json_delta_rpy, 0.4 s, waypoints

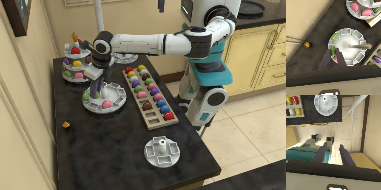R 240 -179 249, 0 0 -100, 0 -100 0, 50. L 597 368 105, 26 -17 -95, -53 -85 0, 21. Base. Camera 472 1120 707, -7 -76 -64, -99 10 -1

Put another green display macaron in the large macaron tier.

{"right": {"position": {"x": 0.1, "y": 0.3, "z": -0.2}, "rotation": {"roll": 0.0, "pitch": 0.1, "yaw": 0.0}}, "left": {"position": {"x": 14.3, "y": 2.3, "z": -26.9}, "rotation": {"roll": 0.5, "pitch": -0.6, "yaw": -2.6}, "grip": 0.12}}
